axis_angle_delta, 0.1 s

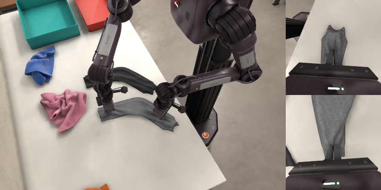R 515 59 846, 0 0 -100, 11 99 0, 4. L 296 199 846, 0 0 -100, 87 50 0, 4. Base. Camera 597 692 1919, -21 -50 -84, -92 40 -2

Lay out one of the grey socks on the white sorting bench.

right position: 0.0 0.0 -0.4; rotation: 0.15 -0.84 -0.52 0.1; gripper: 0.4
left position: -0.1 0.0 -0.3; gripper: 0.4
base: 0.0 0.0 0.0
